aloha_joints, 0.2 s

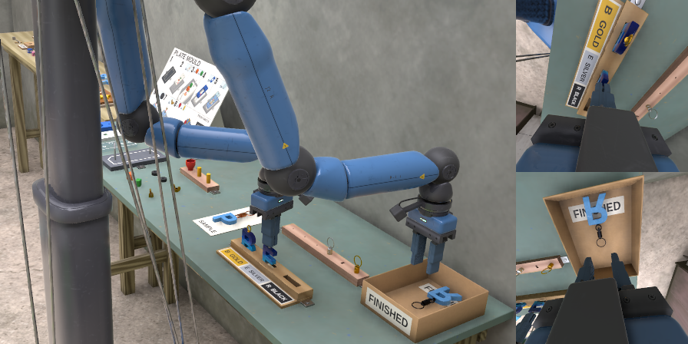R joints 17 16 78 0 -94 -17, 515 -350 118, 0 0 -100, -1 -100 0, 34. L joints -48 1 92 0 -92 151, 321 -55 86, 0 0 -100, 97 22 0, 2. Torso joints 830. Base. Camera -550 -1222 860, 53 75 -38, 83 -56 5
[-0.843, 0.016, 1.599, 0.000, -1.612, 2.641, 0.02, 0.299, 0.278, 1.363, 0.001, -1.638, -0.294, 0.37, 0.830, 0.000, 0.000, 0.000]

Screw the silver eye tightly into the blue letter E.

[-0.842, 0.017, 1.595, 0.001, -1.608, 2.186, 0.00, 0.299, 0.278, 1.362, 0.000, -1.638, -0.294, 0.36, 0.830, 0.000, 0.000, 0.000]
